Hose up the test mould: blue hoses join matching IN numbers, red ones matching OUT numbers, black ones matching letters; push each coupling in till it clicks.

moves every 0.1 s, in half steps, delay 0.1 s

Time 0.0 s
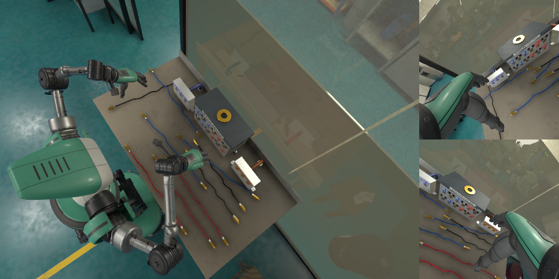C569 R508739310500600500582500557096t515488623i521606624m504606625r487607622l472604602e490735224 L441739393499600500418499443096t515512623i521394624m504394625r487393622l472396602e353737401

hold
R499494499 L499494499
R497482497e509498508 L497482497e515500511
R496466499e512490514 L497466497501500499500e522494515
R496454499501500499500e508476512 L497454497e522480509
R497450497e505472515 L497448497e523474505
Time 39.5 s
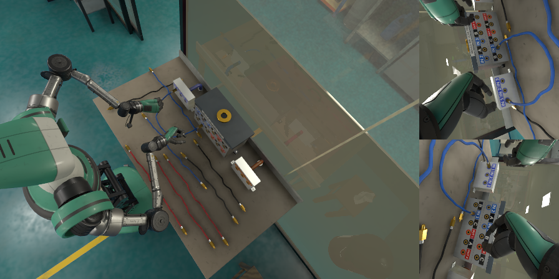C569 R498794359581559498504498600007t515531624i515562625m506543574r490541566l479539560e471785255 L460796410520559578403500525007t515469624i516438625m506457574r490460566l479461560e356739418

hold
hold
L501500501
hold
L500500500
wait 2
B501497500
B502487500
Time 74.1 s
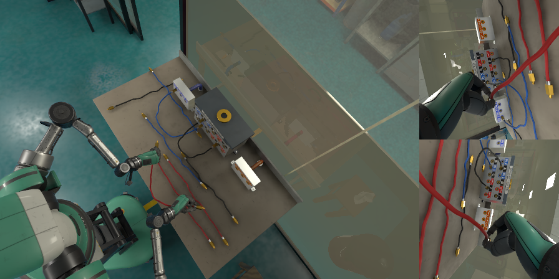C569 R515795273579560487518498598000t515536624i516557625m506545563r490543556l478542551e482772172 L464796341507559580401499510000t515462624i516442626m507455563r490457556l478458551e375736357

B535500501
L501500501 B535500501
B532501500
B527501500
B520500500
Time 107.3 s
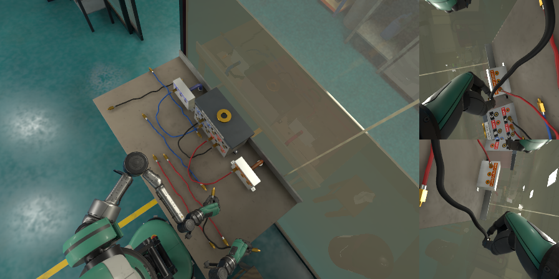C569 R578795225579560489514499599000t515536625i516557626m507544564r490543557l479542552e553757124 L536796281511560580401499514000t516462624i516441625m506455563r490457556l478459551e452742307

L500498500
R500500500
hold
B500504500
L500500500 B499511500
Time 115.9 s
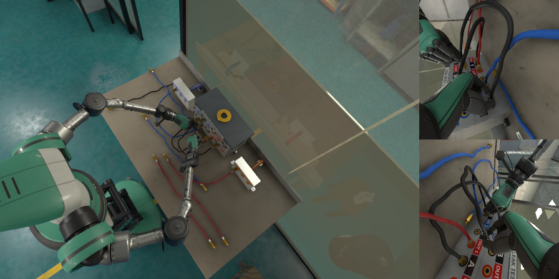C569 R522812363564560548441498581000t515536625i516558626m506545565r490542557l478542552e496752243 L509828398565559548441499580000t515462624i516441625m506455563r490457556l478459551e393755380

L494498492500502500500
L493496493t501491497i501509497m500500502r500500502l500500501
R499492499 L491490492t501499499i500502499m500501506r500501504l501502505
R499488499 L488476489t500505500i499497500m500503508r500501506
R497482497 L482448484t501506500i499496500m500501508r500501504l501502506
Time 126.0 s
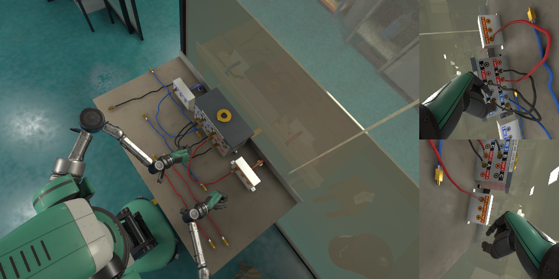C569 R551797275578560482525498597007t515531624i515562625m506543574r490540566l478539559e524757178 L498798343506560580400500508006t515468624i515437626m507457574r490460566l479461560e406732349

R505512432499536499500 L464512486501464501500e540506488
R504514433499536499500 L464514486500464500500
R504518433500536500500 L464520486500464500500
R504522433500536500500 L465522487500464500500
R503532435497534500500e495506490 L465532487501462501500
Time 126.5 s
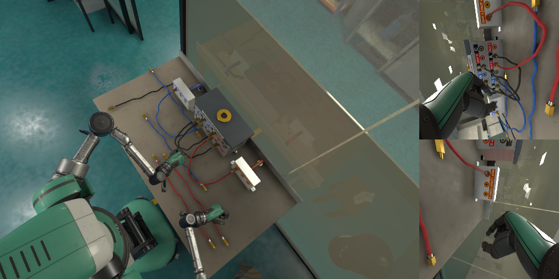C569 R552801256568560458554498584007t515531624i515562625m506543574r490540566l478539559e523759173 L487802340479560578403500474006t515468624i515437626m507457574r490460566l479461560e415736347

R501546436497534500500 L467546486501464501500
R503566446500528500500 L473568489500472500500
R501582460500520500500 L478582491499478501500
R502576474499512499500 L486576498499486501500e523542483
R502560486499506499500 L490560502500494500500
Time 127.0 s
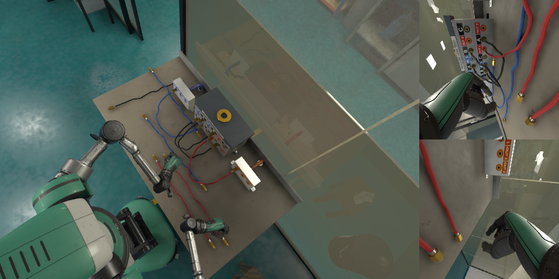C569 R552816240553560441575498566007t515531624i515562625m506543574r490540566l478539559e520764171 L478817337457559568415499447006t515468624i515437626m507457574r490460566l479461560e423747343

R503534494500502500500 L494534503
R501514499 L499514501
L500504500
hold
R500500500
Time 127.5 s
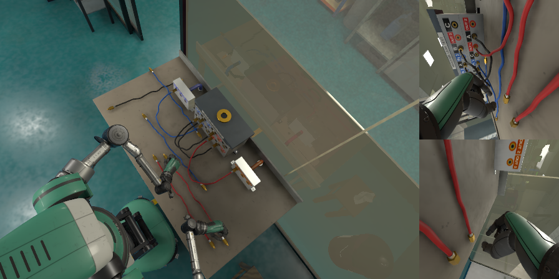C569 R552825238552560439577499564007t515531624i515562625m506543574r490540566l478539559e519768172 L477826337455559567416499445006t515468624i515437626m507457574r490460566l479461560e424752341

hold
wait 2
R500516500 L499516499500506500500
R500532500500498500500e499504507 L499532499500510500500
R501540501500496503500 L499540499500512500500
R501540501 L497540500500510500500
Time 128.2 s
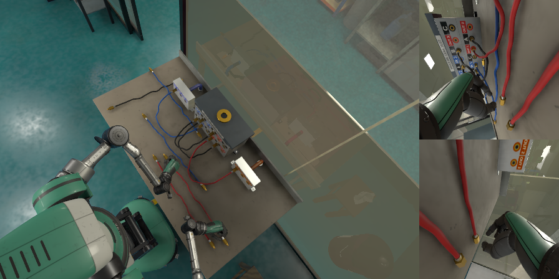C569 R552829238552560439576499565007t515531624i515562625m506543574r490540566l478539559e519769173 L477830337459559569414499449006t515468624i515437626m507457574r490460566l479461560e424753341

R500538500500498500500 L497536500
R503526497 L497528500500502500500
R505516494 L496516504
R505508491 L493508510
R507504493 L493504510
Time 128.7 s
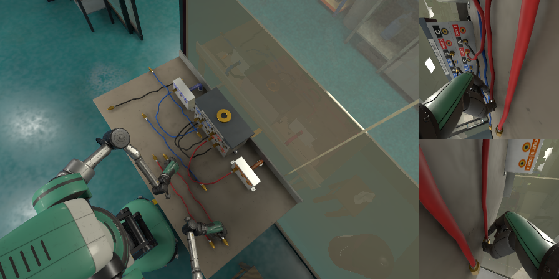C569 R553837237553560440576499565007t515531624i515562625m506543574r490540566l478539559e518771174 L476838338461559571412499452006t515468624i515437626m507457574r490460566l479461560e424757340

R505500494 L495502509
R504500496i500499500 Lt500501500
Rt501505499i501494498m500500499r500500499l501500499
Rt501507499i501492498m500500497r500500497l501500497 Li500501500
Rt501505499i501495499 Lt500496500i500505500
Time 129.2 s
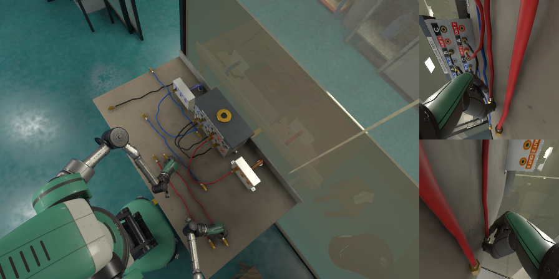C569 R554837236553560440576499565005t515532624i516560625m506543574r490540565l479539559e518771173 L476838339461559571412499452006t515468624i515438626m507457574r490460566l479461560e423757341

Rm500500497r500500497
Rt500504499i500496499m500500497r500500497l500500498 Li500501499
Rt500505499i500495499m500500497l500500498 Lt500496499i501507498r500500499
Rt500503499i500497499m500500497r500500497l500501498 Lt501492497i502512496m500500497r500500497l500500498
Rt500504499i500496499m500500497l500501498 Lt502487495i503517494l501500497
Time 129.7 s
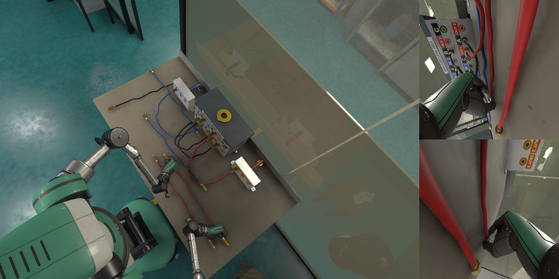C569 R554837236553560440576499565001t515535623i516557625m507543569r491540561l479540555e518771173 L476838339461559571412500452004t515466624i515438626m507457574r490460566l479461559e423757341

Rm500500497r499501498 Lm500500497r500500497
Rm500501498l500501499 Lm500500497r500500497l501499497
Rt501505499i501495498m500501498l500501499 Lt501487496m500500497
Rt500504500i500496499r500501499 Lm500500497r500500497l500500498
Rt500504499i501496499 Lm500500497r500500497l500500498
Ri501495499 Lt501489497i502513496m500500498r499500498
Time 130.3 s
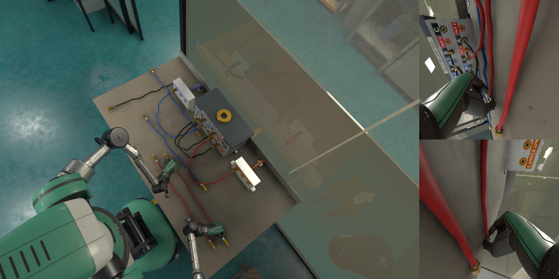C569 R554837236553560440576499565001t515535624i516557625m507545565r490541558l478541553e518771173 L476838339461559571412500452002t515465624i516440625m507456568r491460561l479460555e423757341

Rt501506498i501493498r500501499 Lt501495499i501507498m500500502r500500502l500500502
Rt501507498i501492497m500500499l500500499 Lt500502500i500499500m500500505r499499505l500500503
Rt501509497i502491496r500501498 Lt500504500i500497500r500499505l500501503
Rt501511497i502489496 Lt500504500i500497500m499499503l500500502
Rt501510497i502490497m500500499 Li499496500m499500502r500500502l500500502
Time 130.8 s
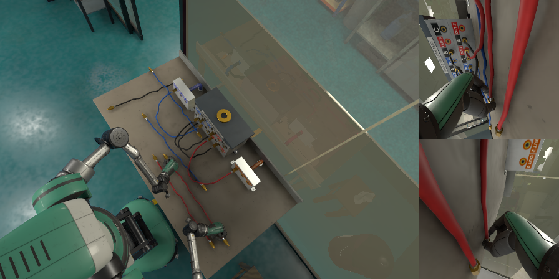C569 R554837236553560440576499565001t515535623i516557625m507545564r490543557l478542552e518771173 L475838339461559571412499452005t515468624i515439625m507456571r490460563l479460556e423757341

Rt501510497i502489496 L503500497m500500502r500500502
Rt501512496i502487495 L505500494l500500502
L505500494t501500500m500500501
L500500500t501496499i501503499
Lt501492498i501508498m500500497r500500497l501500498
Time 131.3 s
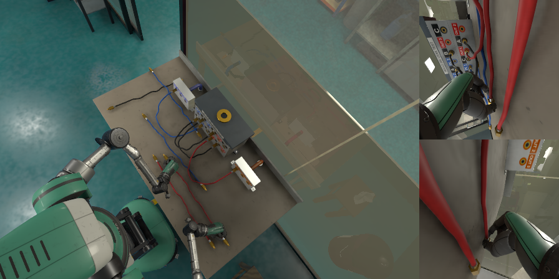C569 R554837236553560440576499565000t516536623i516557625m507545563r490543556l478541551e518771173 L476838338461559571412499452009t514470624i515436625m506456574r490459566l478461559e424757340

Lt501493499i501507499
Rt501510497i502489496l500500499 Lt501496499i501504499m500500497r500500497l501500497
Rt501508498i502491497 L499500501m500500497r500500497l500500498
Rt501510497i502490496 Lt501497499i501505498m500500497r500500497l500500498
Rt501511497i502488496 Lt500496499i501506498m500500497r500500497l500500498
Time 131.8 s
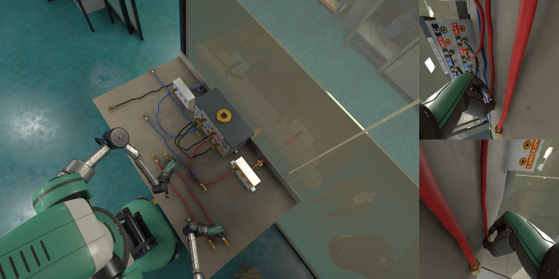C569 R554837236553560440576499565000t516536624i516557625m507545563r490543556l478542551e518771173 L476838338461559571412499452002t516465623i516440624m506456570r490460562l479460556e423757340

Rt501512496i502487495 Lt500497499i500504499m500500497r500500497l501499498
Lt500499500i500502500m500500497l501499498
Li500501500m500500497r500499498l500499498
R500498500 L500496500t500498499i500502499
R499484501 L503484500500502500500t500496499i500504499m500499498l500499499e503484503
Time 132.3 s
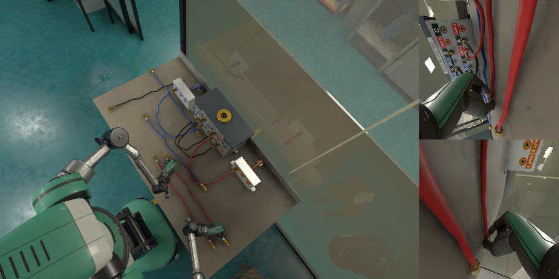C569 R554837236553560440576499565000t516536624i516557625m507545563r490543556l478541550e518771173 L476838338461559571412499452001t515465623i516441624m507456565r490459558l479459553e423757340

R496464507500496500500t500510497i501489496 L506464497500504500500t500499500i500501500r499499499
R491438522500488500500t500505499i501493498 L514438491500512500500t500498500i500502500m500500501
R485422535501480501500t500504499i501495499r500500501l501500501 L523420486501520501500
R484422545500472500500t500505498i501494498m500500501e514466491 L531422487501526501500t500496499i500504499
R485432549500466500500t500507498i501492497 L532432489500530500500t500495499i501505499m500500499e485450513
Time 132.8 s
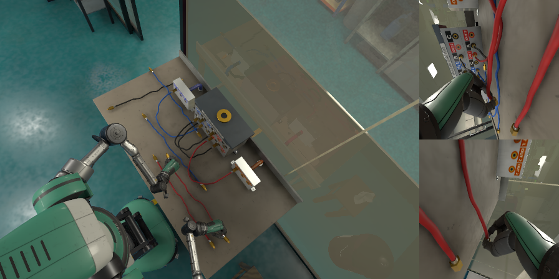C569 R553825241557561445570499572001t515535624i516557625m507545563r490543556l478541551e519767170 L479826337468559574408499460001t516464623i516441625m507455565r490458557l479458552e422749343

R485444549499464501500t500509498i501490497 L532444491500534500500t500494498i501506498r500499499e485448511
R487452547500464500500t501511497i502489496m500500499r500500499 L535452491500534500500t500492498i501508497l500500499e483456509
R488460546500466500500t501512496i502487495 L532460491499534501500t501490497i502510497
R487464547500466500500t501514496i502486495 L529462492500534500500t501489497i502511496m500499499
R485466546500464500500 L528464493500534500500
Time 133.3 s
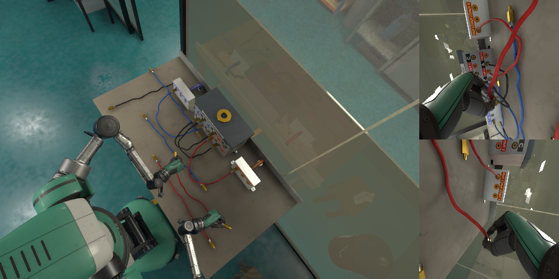C569 R549811254572560466543499590000t515536624i516557625m507545563r490543556l478541551e521760168 L489811334491559580400499490000t516463623i516442624m507456564r490457556l478458551e417737346

R485470543500464500500 L528470493500534500500
R485472543501466501500t501514495i502485494m500501500 L529472492500534500500i502512496
R485476543501466501500 L528476490500532500500
R485478543500464500500 L525480490500532500500t501489496e464502510
R484484542500464500500 L524484489500534500500e465506509
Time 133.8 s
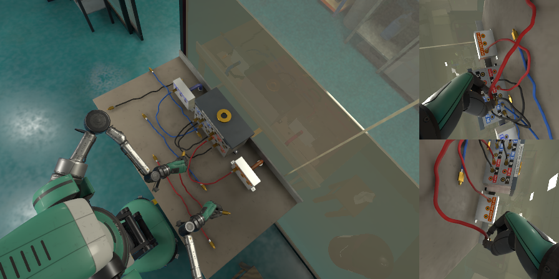C569 R546803268579560491512499599000t515537624i516557625m507545563r490543556l478541551e522756167 L498803332517559579402499522000t516463623i516442625m507455563r490457556l478458551e410731348

R485488540501464501500 L522486490499534499500e471496506
R483492539501464501500 L522492490499534499500e473490506
R483492539500464500500 L522492488500534500500
R482494540500464500500 L522496488500534500500
R484500542499464501500 L525500490500534500500
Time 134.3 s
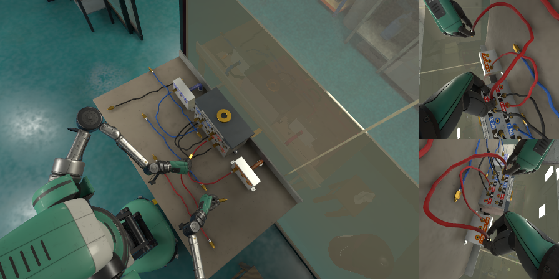C569 R541799280578560518478499597000t515536624i516557625m507545563r490543556l478541551e522753166 L505800328541559570414499551000t516463623i517442625m507455563r490457556l478458551e403730350

R487502545499466501500 L528504493500534500500
R494506548500466500500 L534510498499534501500
R502512551501466501500 L541520505499532501500
R522520553501474501500 L552536520500524500500
R539530552500484500500e513480557 L561552534499516499500
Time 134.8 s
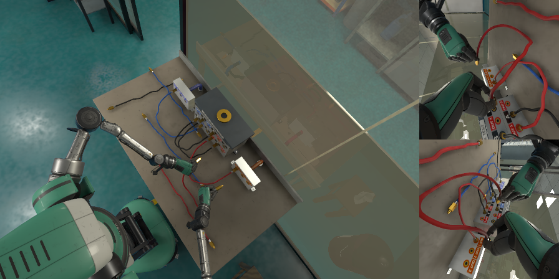C569 R538801294568560542448499585000t515536624i516557625m507545563r490543556l478541551e525749172 L515802326560559554434498575000t516463623i517442625m507455563r490457556l478458551e403731350

R548536549500492500500 L564562542499508499500
R552536544 L563564547
R553536540 L562562548500500500500
R551534536500500500500 L559560545
R543528531 L550550537
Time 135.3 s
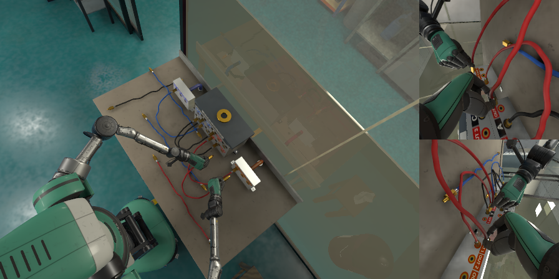C569 R551810307564560547441499581000t515537624i516557625m507545563r490543556l478541551e527747189 L532819337564559549440499580000t516463623i517442625m507455563r490457556l478458551e416746346

R532520524 L537538528
R518510513 L521520516
R506504505 L507508507
L501500501
hold
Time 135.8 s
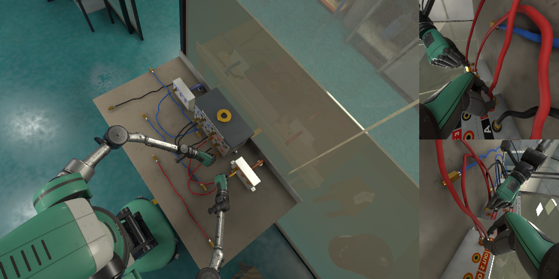C569 R559815312564561547441499581000t515537624i516557625m507545563r490543556l478541551e526746199 L541828344564559549440499580000t516463623i517442625m507455563r490457556l478458551e423756341

hold
hold
hold
L500490497504502496500
L501480496507504493500
L506480500507504493500
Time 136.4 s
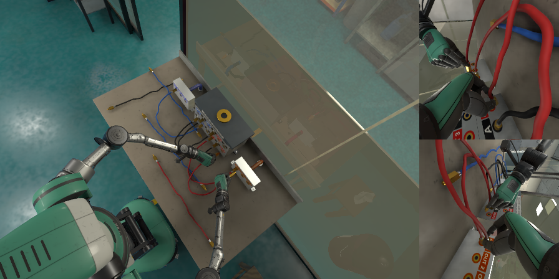C569 R559815312564561547441499581000t515537624i516557625m507545563r490543556l478541551e526746199 L541827343565558549440499580000t516463623i517442625m507455563r490457556l478458551e423756341

L510486504504502493500
L512494505
L507498504
L506498505
L502500507
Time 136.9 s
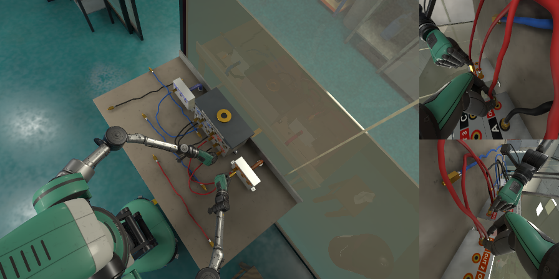C569 R559815312564561547441499581000t515537624i516557625m507545563r490543556l478541551e526746199 L543824344568553550442499581000t516463623i517442625m507455563r490457556l478458551e422758341

L500500506
L500500506
L503500506
L506502505
L506506503
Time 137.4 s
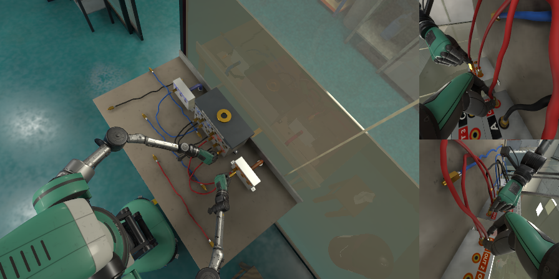C569 R559815312564561547441499581000t515537624i516557625m507545563r490543556l478541551e526746199 L544824346568553550442499581000t516463623i517442625m507455563r490457556l478458551e423759340

L503510503
L504512504
L506512505
L508508510
L509502514
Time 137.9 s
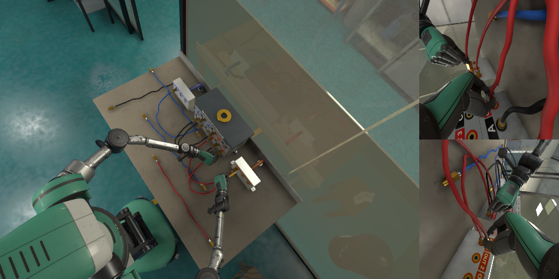C569 R559815312564560547441499581000t515537624i516557625m507545563r490543556l478541551e526746199 L545826346569553549442499581000t516463623i517442625m507455563r490457556l478458551e424761339

L506500511
hold
hold
hold
L509500519
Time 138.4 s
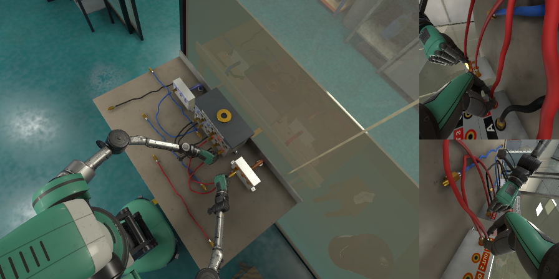C569 R559815312564560547441499581000t515537624i516557625m507545563r490543556l478541551e526746199 L545827346569553549442499581000t517463623i517442625m507455563r490457556l478458551e424761338

L514500532
L517498537
L519498542
L515498540503496500500
hold
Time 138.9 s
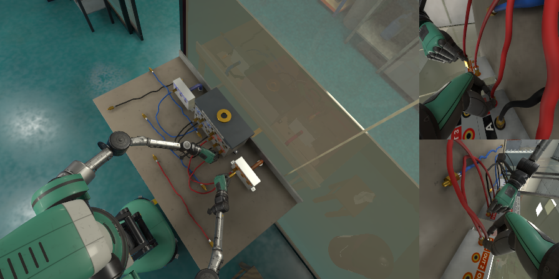C569 R558815311564560547441499581000t515537624i516557625m507545563r490543556l478541551e526746199 L546827348569554547444500583000t518462623i517442625m507455563r490457556l478458551e427762337

L508498527
L502500510
L497500497
L492500485
L492500485
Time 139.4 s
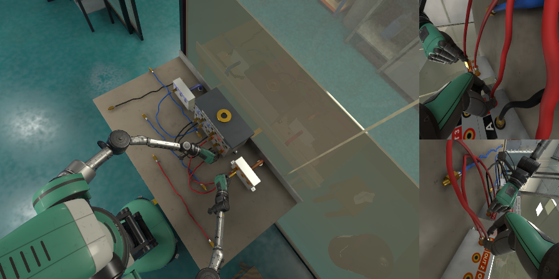C569 R559815312564561547441499581000t515537624i516557625m507545563r490543556l478541551e527746199 L546827348569553549442499582000t517462623i517441625m507455563r490457556l478458551e425761338

hold
hold
hold
L494500495
L493498496t501493498i501508497m500500502r500501502l500501501
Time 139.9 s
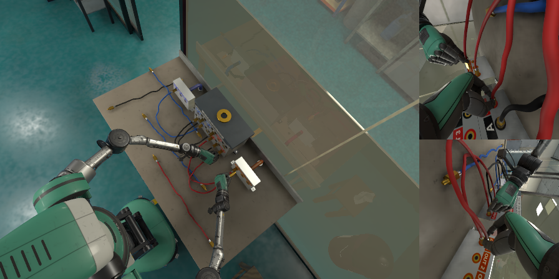C569 R559816312564561547441499581000t515537624i516557625m507545563r490543556l478541551e527746199 L545827347568553550441499581000t515462623i516442625m507455563r490457556l478458551e424761338

L493492493t501501500i500501499m500502507r500503504l501502505
L491480489t500506501i499496500m499501507r500502508
L482454484t500507501m499501508r500501507l501501506
L476432478i499495501
R501498496 L475426474t500502501r500500502l500501502
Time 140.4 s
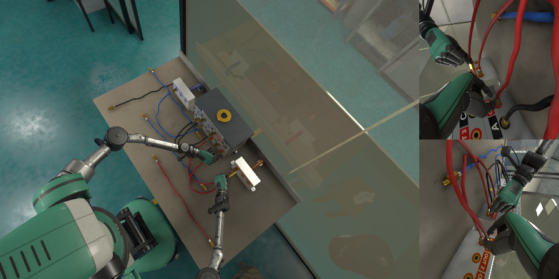C569 R559815312564561547441499581000t515537624i516557625m507545563r490543556l478541551e526746199 L543822345569553550442499581004t515467624i516440625m506456570r490460564l479461557e422756341

R506500487 L479432467497500503500m500500502r500500501l500500501
R520506469501502499500 L501450457493500507500l500500501
R533512457503502500500 L523472451491500510500
R534524474503502500500t501512496i502487495l500500499 L522492466
R527528500t501507498i502491498 L509502487
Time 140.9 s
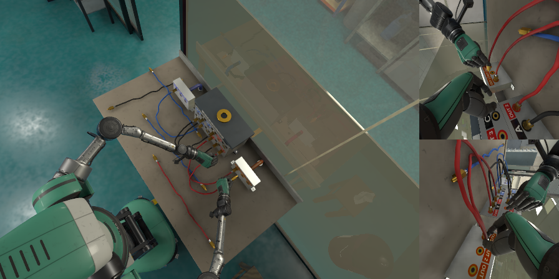C569 R563817306565560547442499581000t515537624i516557625m507545563r490543556l478541551e527747194 L541807335566558548442500581007t515469625i516438625m506457574r490460566l479461559e423737343

R512522511i501492498l500500501 L499506501
R503508508t500506498m500499501r500500501
R500502503t500507498m500499502
hold
Rr500500501
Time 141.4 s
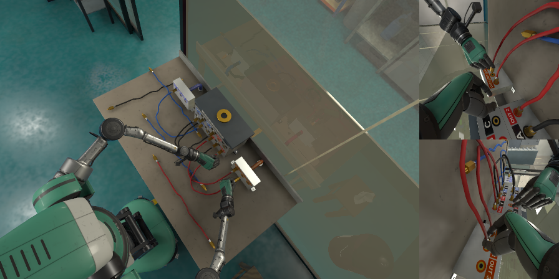C569 R567821307565559547442498582001t515535624i516557626m507545564r490543557l478541552e526749198 L542808334566559547442500581007t515469625i516438625m506457574r490460566l479461559e425737342

hold
hold
hold
hold
R502498507499500501500
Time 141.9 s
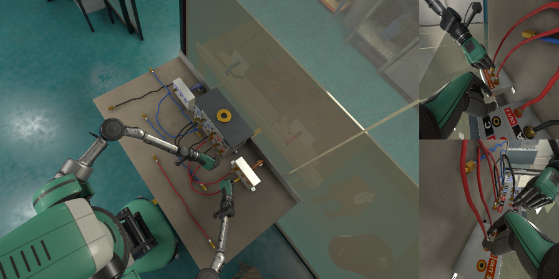C569 R567822307565559547443498582000t515535624i516557626m507544565r490543558l478541552e526749198 L542808333566559547442500581007t515469625i516438625m506457574r490460566l479461559e425737342

R506496517497500503500
R508496515497500503500
R508496510
R509500502
R507500498
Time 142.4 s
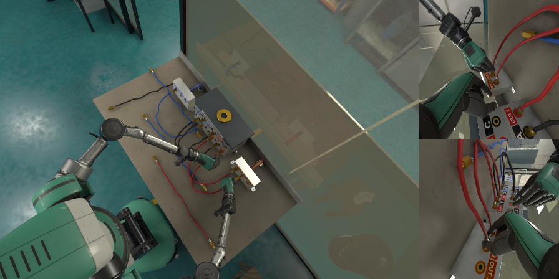C569 R568821310564561546443498582000t515535624i516557626m507544565r490543558l478541552e526746203 L542808334566559547442500581007t515469625i516438625m506457574r490460566l479461559e425737342

R507500498
R506500500
R506500505
R509498508
R513496509t500509497i501491497
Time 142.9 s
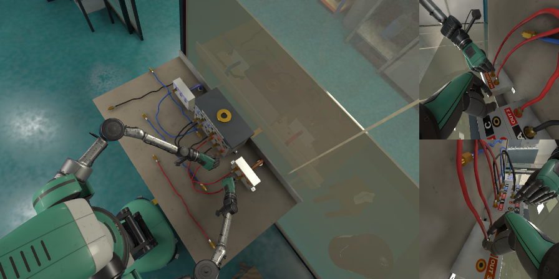C569 R570822310564562546442498582000t515535624i516557626m507544565r490543558l478541552e525745205 L542808333566559547442500581007t515469625i516438625m506457574r490460566l479461559e425737342

R517498508t500510497i502489497m500500499r499500499
R526498507t500512497i502488496l500500499
R530498506t500513496i502487495
R537496507501502499500t499515495i502486494m500501499r500501499
R543494509i502485494
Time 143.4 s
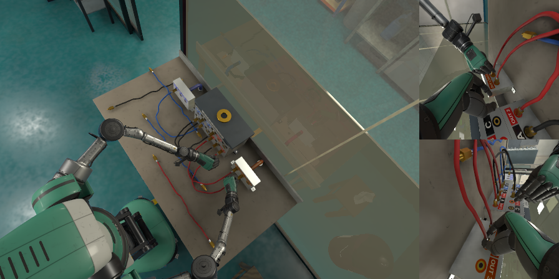C569 R572822311563562547442498581000t517535625i516556626m507544564r489542557l478541551e524745209 L542807333566559547442500581007t515469625i516438625m506457574r490460566l479461559e425737342

R539498508t500515495
R534496507 L507504504499500501500
R524498503
R510498501
R497500497
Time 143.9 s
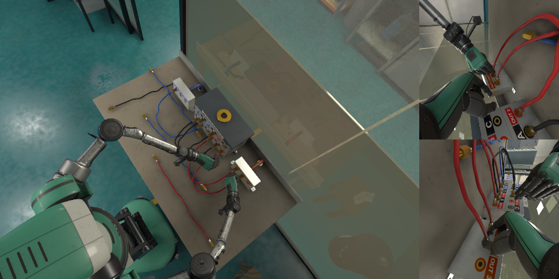C569 R573822311562562547441498581000t517536624i516555625m507545563r490543556l478541551e524745210 L541807333566559547442500581007t515469625i516438625m506457574r490460566l479461559e425737342

R488500495 L503502500
R487500496
R490498496
R490498496
hold
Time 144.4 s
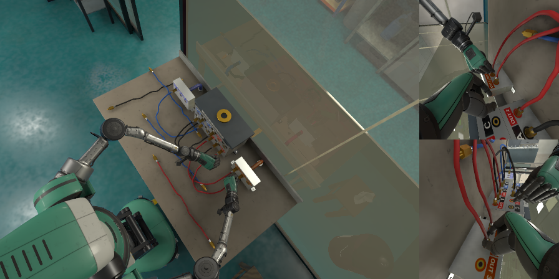C569 R572822311564561546443498582000t516536625i516556626m507545563r490543556l478541551e525746207 L543808334565559547442500581007t515469625i516438625m506457574r490460566l479461559e425737342

hold
R490498496t501515495
R491496495t501511496i502490496m499500502r500499501l501500501
R488486492t500502499i500499499m499499504r500499504l501498505 L497488497
R484472491t500497500i500505500m500497508r500496507 L497478497
R475442486t500496500i499505500m500499508r500498507l501498506 L497468497
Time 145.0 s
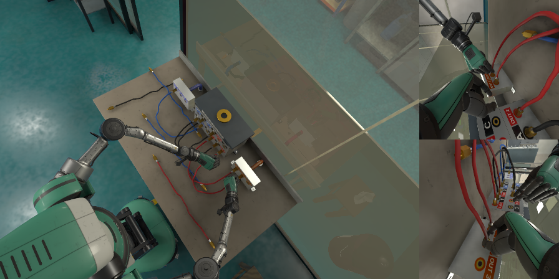C569 R572821311564561546443498582001t515536624i516557626m506545564r490543557l478541552e525745206 L543808334565559547442500581007t515469625i516438625m506457574r490460566l479461559e425736342

R469420477500502500500 L496462499500498500500
R462420476500508500500m500500502r500500502l500500503 L485468505500490500500
R455434475499516501500m500500502r500500502 L471478508500480500500
R454452480499524501500 L457486512500472500500e476464505
R458468484500528500500 L447488514500466500500e475472507
